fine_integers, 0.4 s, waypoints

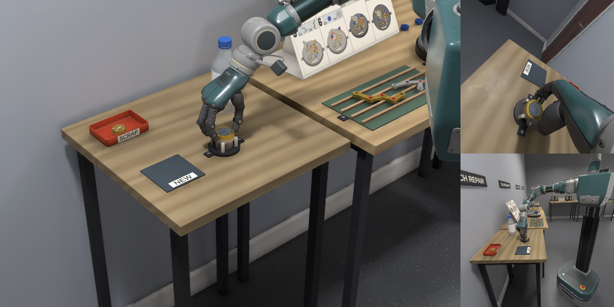R 495 -289 47, -1 -1 -100, 78 62 -2, 38, tips 16 20 125, 24 74 125, 6 74 125, -10 43 56, -22 42 51. Base. Camera 276 1134 946, 12 -82 -56, -99 -14 -1
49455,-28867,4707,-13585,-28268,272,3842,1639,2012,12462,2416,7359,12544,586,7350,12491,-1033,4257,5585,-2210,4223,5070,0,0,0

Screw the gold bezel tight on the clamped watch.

49361,-28853,4646,-19812,-24389,277,2365,1871,3441,12203,2216,6559,12344,657,6870,12365,-1054,4284,5581,-2146,4136,5120,6,-8,0
